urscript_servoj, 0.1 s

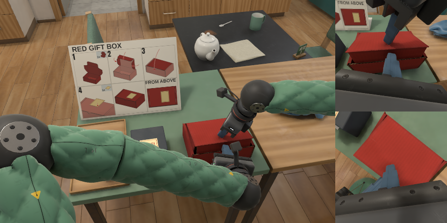R joints 113 41 -108 111 -82 63 20, 767 -84 917, 23 26 -94, 73 -68 0, 0. L joints 119 18 -122 127 28 -74 110, 718 -80 895, 90 -19 -40, -27 -95 -16, 0. Torso joints 467. Base. Camera 267 191 1566, 70 -13 -71, -20 -98 -2
servoj([1.9792, 0.7197, -1.8834, 1.9294, -1.4264, 1.0946, 0.3564]) # right
rq_move(255) # right
servoj([2.0700, 0.3222, -2.1370, 2.2127, 0.4874, -1.2900, 1.9171]) # left
rq_move(255) # left
set_torso([0.467])
set_base([0.000, 0.000, 0.0000])

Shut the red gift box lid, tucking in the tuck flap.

servoj([1.9643, 0.7207, -1.8951, 1.9434, -1.4481, 1.0800, 0.3694]) # right
servoj([2.1369, 0.3197, -2.1919, 2.2502, 0.5143, -1.2603, 1.8013]) # left
set_base([0.000, 0.000, -0.0001])
